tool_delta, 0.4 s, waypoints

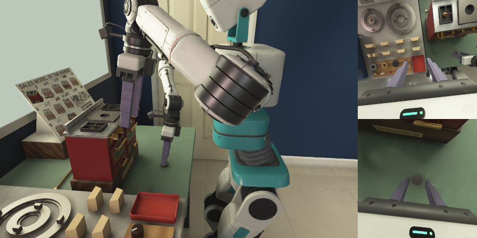R -65 552 889, -17 99 2, 12 0 99, 54. L -130 228 569, -19 98 2, 11 0 99, 63. Base. Camera 592, 0 38 92, 100 1 0

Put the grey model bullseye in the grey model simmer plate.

R501499519500500500500 L500500500 B500500500
